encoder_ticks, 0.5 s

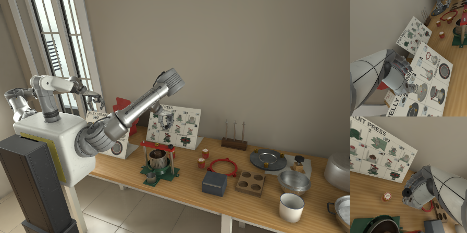R joints 113 61 -118 105 -109 58 -83, 636 -231 274, 1 -1 -100, 93 -37 1, 22, tips 16 32 134, 26 71 135, 6 70 135, -11 47 60. L joints 61 85 -51 121 90 -56 14, 605 310 343, 0 0 -100, -78 63 0, 42, tips 14 -22 134, 25 -80 135, 7 -80 135, -11 -43 71. Torso joints 780. Base. Camera -560 -941 995, 80 43 -43, 44 -89 -6
3337,2738,706,3246,804,2707,1103,22,16,32,134,26,71,135,6,70,135,-11,47,60,2741,3017,1472,3425,3069,1409,2209,42,14,-22,134,25,-80,135,7,-80,135,-11,-43,71,780,0,0,2048

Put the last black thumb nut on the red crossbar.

3359,2804,704,3398,777,2474,784,7,15,51,128,25,60,132,6,63,132,-11,47,60,2743,3017,1472,3424,3069,1407,2209,42,13,-21,134,25,-80,135,7,-80,135,-11,-44,71,779,0,0,2048
